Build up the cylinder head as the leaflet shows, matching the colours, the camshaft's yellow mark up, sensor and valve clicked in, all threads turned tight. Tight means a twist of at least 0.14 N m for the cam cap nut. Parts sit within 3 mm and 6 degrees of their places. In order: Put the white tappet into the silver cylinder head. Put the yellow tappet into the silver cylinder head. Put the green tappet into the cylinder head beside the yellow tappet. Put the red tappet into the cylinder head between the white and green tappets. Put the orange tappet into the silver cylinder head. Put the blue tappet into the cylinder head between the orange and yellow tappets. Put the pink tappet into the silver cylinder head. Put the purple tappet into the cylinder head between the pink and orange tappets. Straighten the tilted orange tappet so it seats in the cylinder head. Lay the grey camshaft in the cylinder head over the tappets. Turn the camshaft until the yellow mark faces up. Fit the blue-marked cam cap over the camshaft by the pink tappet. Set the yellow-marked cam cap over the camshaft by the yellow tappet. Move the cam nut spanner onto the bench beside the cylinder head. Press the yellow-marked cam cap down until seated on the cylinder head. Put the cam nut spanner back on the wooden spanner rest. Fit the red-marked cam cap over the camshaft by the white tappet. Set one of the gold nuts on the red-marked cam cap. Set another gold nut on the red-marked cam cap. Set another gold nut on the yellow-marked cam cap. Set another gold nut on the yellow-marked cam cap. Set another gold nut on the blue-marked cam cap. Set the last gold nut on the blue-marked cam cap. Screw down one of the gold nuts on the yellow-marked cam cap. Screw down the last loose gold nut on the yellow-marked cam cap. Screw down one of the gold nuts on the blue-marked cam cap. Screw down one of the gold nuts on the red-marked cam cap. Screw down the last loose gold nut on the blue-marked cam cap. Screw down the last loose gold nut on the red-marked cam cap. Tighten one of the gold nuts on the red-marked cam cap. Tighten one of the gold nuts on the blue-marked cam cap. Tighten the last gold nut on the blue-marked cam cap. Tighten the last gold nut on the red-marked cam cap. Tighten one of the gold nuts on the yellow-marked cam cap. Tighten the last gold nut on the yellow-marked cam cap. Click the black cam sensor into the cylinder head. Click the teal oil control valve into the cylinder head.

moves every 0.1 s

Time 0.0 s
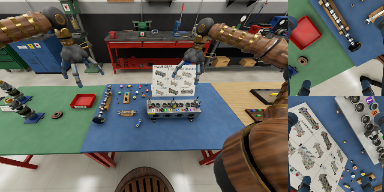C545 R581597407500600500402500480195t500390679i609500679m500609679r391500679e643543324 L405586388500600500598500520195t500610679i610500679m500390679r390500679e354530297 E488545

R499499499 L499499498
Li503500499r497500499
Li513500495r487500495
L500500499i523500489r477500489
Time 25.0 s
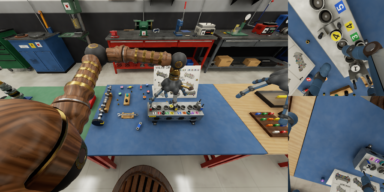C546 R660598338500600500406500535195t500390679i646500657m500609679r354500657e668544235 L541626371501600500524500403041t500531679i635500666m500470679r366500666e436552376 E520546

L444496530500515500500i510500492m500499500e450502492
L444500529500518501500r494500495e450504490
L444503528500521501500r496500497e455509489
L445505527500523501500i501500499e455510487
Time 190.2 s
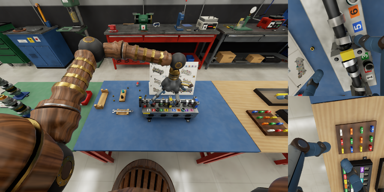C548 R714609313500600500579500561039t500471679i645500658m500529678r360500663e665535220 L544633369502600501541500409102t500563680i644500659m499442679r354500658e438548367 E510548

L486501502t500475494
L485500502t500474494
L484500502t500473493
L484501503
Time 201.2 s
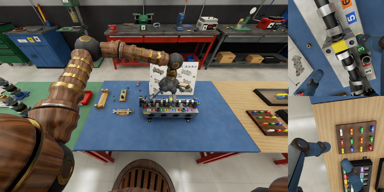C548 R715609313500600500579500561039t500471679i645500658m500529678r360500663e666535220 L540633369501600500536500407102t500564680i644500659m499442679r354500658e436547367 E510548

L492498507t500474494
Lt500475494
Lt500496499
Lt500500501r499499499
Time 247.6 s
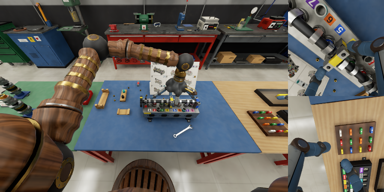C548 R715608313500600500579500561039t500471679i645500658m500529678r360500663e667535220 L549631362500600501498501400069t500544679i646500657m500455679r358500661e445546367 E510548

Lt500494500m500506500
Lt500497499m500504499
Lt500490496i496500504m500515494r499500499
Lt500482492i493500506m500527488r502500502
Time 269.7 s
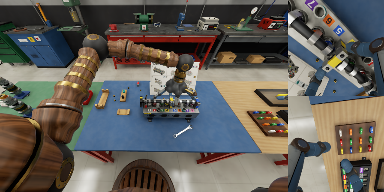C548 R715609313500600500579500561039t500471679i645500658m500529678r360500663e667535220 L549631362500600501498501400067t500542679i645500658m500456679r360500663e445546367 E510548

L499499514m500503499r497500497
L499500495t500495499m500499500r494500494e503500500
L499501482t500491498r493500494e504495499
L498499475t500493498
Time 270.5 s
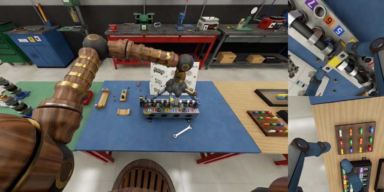C548 R715609313500600500579500561039t500471679i645500658m500529678r360500663e667535220 L549631362500600500498501400067t500542678i646500658m500456679r358500661e445546367 E510548

L498498514m500503500r495500496
L499500495m500499500r497500497e503500500
L499501481t500490498r495500496e505496499
L498499475t500492498r495500496e504495499
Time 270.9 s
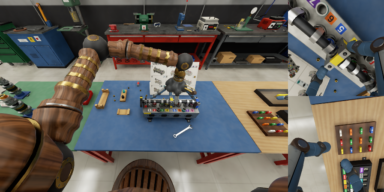C548 R715609313500600500579500561039t500471679i645500658m500529678r360500663e667535220 L549631362500600500498500400066t500543679i646500658m500458679r357500661e445545367 E510548

L498498485t500498500r496500496
L499500503t500501501r499500499
L499501517t500502501m499512498r499500499
L499499523m500510498r497500497
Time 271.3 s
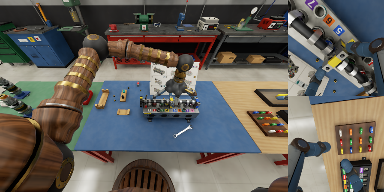C548 R715609313500600500579500561039t500471679i645500658m500529678r360500663e667535220 L549631362500600501498501400066t500542679i646500658m500456679r356500660e445546367 E510548

Lm500503500r497500497
L499500495m500499500
L499501482t500491497e504496499
L498499476t500493497e503495499
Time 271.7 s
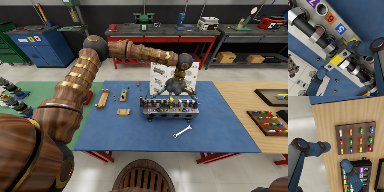C548 R715609313500600500579500561039t500471679i645500658m500529678r360500663e667535220 L549631362500600500498500400066t500543679i646500658m500458679r356500660e445546367 E510548

Lt500499499e502499500
L499500502t500501501
L499501517m499511497
L499499524m500510498e502503500
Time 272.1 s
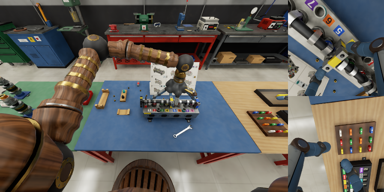C548 R715609313500600500579500561039t500471679i645500658m500529678r360500663e667535220 L549631362500600501498501400067t500542679i646500658m500456679r356500660e445546367 E510548

L499499514m500503499
L499500495m500499500
L499502488t500491498m500498501
L499501492t500493498
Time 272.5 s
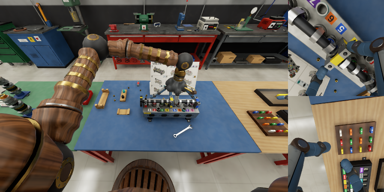C548 R715608313500600500579500561039t500471679i645500658m500529678r360500663e667535220 L549631363500600500498500400066t500543679i646500658m500458678r356500660e445545367 E510548

Lt500498499
Lt500501500
hold
L498498492
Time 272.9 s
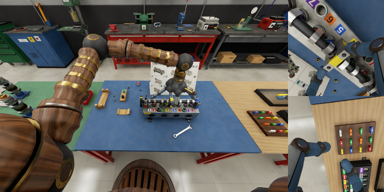C548 R715608313500600500579500561039t500471679i645500658m500529678r360500663e667535220 L549631362500600500498500400065t500542679i646500658m500457679r356500660e445545367 E510548

L498498481
hold
L499500503m500508498
L500501519m500514497e503504501
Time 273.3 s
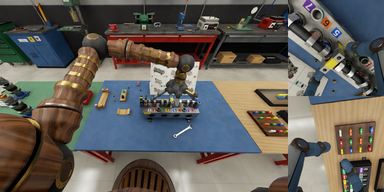C548 R715608313500600500579500561039t500471679i645500658m500529678r360500663e667535219 L549630359500600501498501400073t500542679i646500658m500450681r356500660e445545366 E510548

L499500527m500512497e502504501
Lm500504499
L498501495m500499500
L498501480t500489498
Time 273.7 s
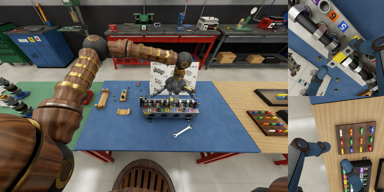C548 R715609313500600500579500561039t500471679i645500658m500529678r360500663e667535220 L549631365500600500498500400068t500548680i646500658m500460678r356500660e445546367 E510548

L498499472t500492498e504496499
L498498482t500498499m500499500
L499500503t500501500m499507499
L500501519m499513498
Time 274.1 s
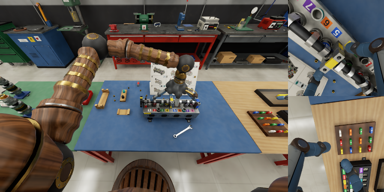C548 R715609313500600500579500561039t500471679i645500658m500529678r360500663e667535219 L549631360500600501498501400071t500541678i646500658m500450680r356500660e445545366 E510548

L499500527m499511498
L498499516t500501500m500503499e502501500
L498500495m500499500
L499501479t500489497
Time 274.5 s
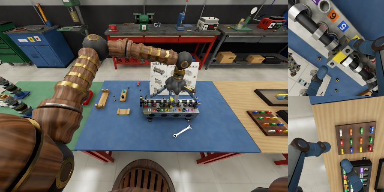C548 R715608313500600500579500561039t500471679i645500658m500529678r360500663e667535220 L549631365500600500498500400069t500548680i646500658m500459679r356500660e445546367 E510548

L498499472t500492498
L498498483t500498500
L499500503t500501501m500508498
L499501519t500502501m500513497e502504501
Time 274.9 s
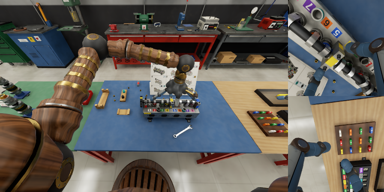C548 R715608313500600500579500561039t500471679i645500658m500529678r360500663e667535219 L549631360500600501498501400071t500541679i646500658m500450680r356500660e445545366 E510548

L499499527m500511497e502504501
L499498516m500503499e502501500
L499501495t500494498m500499500
L498501479t500489497
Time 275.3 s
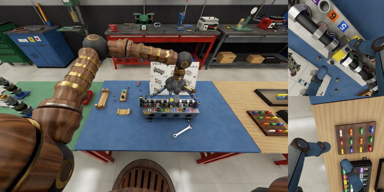C548 R715609313500600500579500561039t500471679i645500658m500529678r360500663e667535220 L549631365500600500498500400068t500548680i646500658m500459678r356500660e445546367 E510548

L498499472t500492498m500498501
Lt500498500
L499500503t500501500
L499501519m499513497e503505501
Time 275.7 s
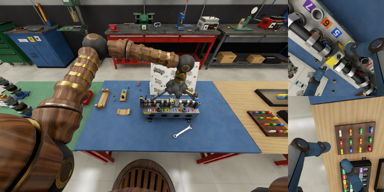C548 R715609313500600500579500561039t500471679i645500658m500529678r360500663e667535219 L549631360500600501498501400071t500541679i646500658m500450680r356500660e445545366 E510548

L499500527t500502500m499511497e502504501
L499499516m500503499e502501500
L499501495t500494499m500499501
L499501479t500490498
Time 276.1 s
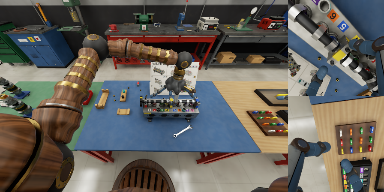C548 R715609313500600500579500561039t500471679i645500658m500529678r360500663e667535220 L549631365500600500498500400069t500547680i646500658m500459678r356500660e445545367 E510548

L498499472t500492499
Lt500498500
L499500503t500501500m500507498
L499501519m499513497e502504501
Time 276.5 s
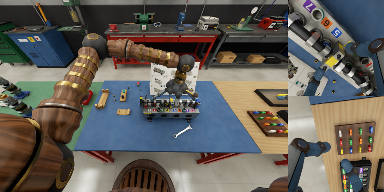C548 R715608313500600500579500561039t500471679i645500658m500529678r360500663e667535219 L549631360500600501498501400071t500541679i646500658m500450681r356500660e445545366 E510548

L498499527m500511497e502504501
L498498516m500503499e502501500
L499501495m500499500
L499501479t500490498
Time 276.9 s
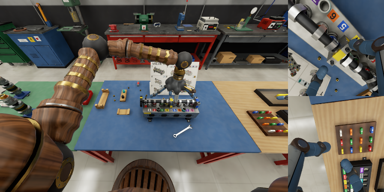C548 R715609313500600500579500561039t500471679i645500658m500529678r360500663e667535220 L549631365500600500498500400069t500547680i646500658m500459678r356500660e445545367 E510548

L498499472t500492498
Lt500498499
L499500503t500501500
L500502513m499513498
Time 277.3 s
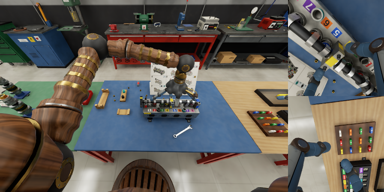C548 R715608313500600500579500561039t500471679i645500658m500529678r360500663e667535219 L549631360500600501498501400071t500541678i646500658m500450680r356500660e445545366 E510548

L499501509m499511498e504501500
Lm500503499e503499500
Lm500499500
hold
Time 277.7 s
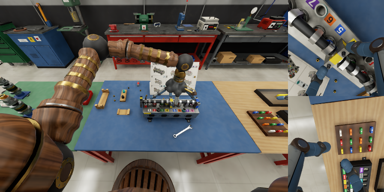C548 R715609313500600500579500561039t500471679i645500658m500529678r360500663e667535219 L549631362500600500498500400064t500542679i646500658m500459678r356500660e445545367 E510548

L499497499t500502500m500497500
L499493499
L499489499t500502500
L499486499
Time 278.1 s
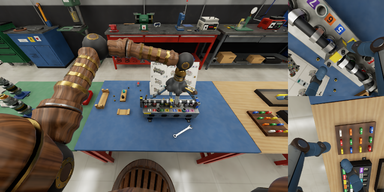C548 R715609313500600500579500561039t500471679i645500658m500529678r360500663e667535219 L549629362500600500498500400069t500544679i646500658m500456679r356500660e445544366 E510548

L499487499
hold
hold
hold
